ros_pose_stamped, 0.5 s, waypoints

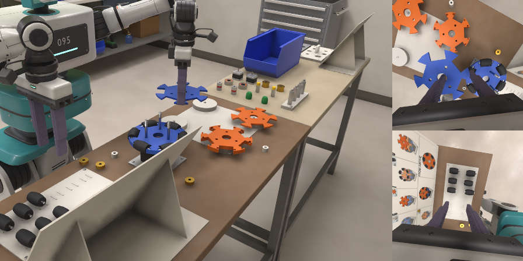R 370 -265 1052, 0 0 -100, -100 6 0, 55. L 448 181 1041, 0 0 -100, 49 -87 -1, 75. Base. Camera 1008 -764 1520, -41 78 -48, 87 49 6
right_pose: {position: {x: 0.3702, y: -0.2649, z: 1.0523}, orientation: {x: -0.685, y: 0.729, z: 0.000, w: 0.001}}
right_gripper: {position: 0.0548}
left_pose: {position: {x: 0.4477, y: 0.1815, z: 1.0414}, orientation: {x: -0.967, y: -0.253, z: 0.001, w: 0.003}}
left_gripper: {position: 0.0750}
base: {forward: 0.0000, left: 0.0000, turn_left: 0.000}

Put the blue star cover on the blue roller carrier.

right_pose: {position: {x: 0.3701, y: -0.2651, z: 1.0526}, orientation: {x: -0.684, y: 0.729, z: 0.000, w: 0.001}}
left_pose: {position: {x: 0.4682, y: 0.0349, z: 1.0588}, orientation: {x: -0.972, y: -0.236, z: 0.003, w: 0.001}}
left_gripper: {position: 0.0668}
base: {forward: -0.0002, left: 0.0001, turn_left: 0.000}
